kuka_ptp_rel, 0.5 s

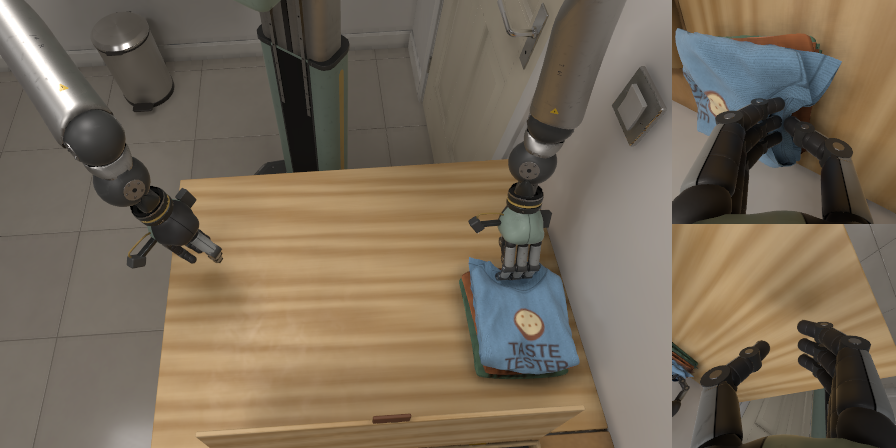R joints 88 -13 -112 68 -54 15 -99, 466 209 134, -11 26 -96, 6 -96 -27, 32, tips 0 -26 145, 23 24 146, 0 24 147, -23 24 146. L joints 19 107 -112 103 28 -12 119, 145 699 64, 39 30 -87, -69 -53 -49, 0, tips 0 9 143, 23 -8 146, 0 -9 146, -23 -8 145. Torso joints 857. Base. Camera 616 627 925, -37 -28 -88, -57 82 -2

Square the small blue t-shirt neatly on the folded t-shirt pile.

R: GRIP(32.0)
L: PTP_REL {A1 -0.59, A2 2.88, A3 -0.05, A4 3.25, A5 0.60, A6 0.05, A7 -1.20}
L: GRIP(0.0)
